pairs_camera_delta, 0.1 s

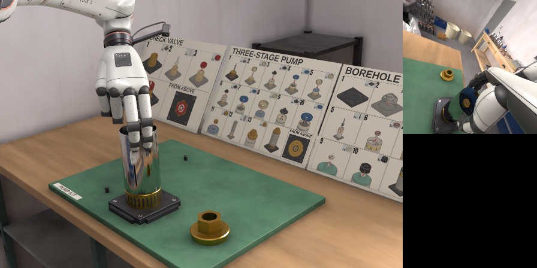R -138 0 1115, 4 93 36, 20 35 -92, 83, tips 22 14 176, 34 119 178, 8 119 178, -14 61 79, -31 59 72. Base. Camera 594, -4 -93 -36

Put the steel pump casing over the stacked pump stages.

position x=+0 y=-1 z=-1 rotation rx=-0.8 ry=-19.1 rz=-7.4 grip=+10 thumb thumb_x=+0 thumb_y=-5 thumb_z=+0 index index_x=+0 index_y=+5 index_z=+0 middle middle_x=+0 middle_y=+6 middle_z=+0 ring ring_x=+0 ring_y=-3 ring_z=+6 little little_x=+0 little_y=-2 little_z=+5 | base forward=+0 left=+0 turn_left=+0.0
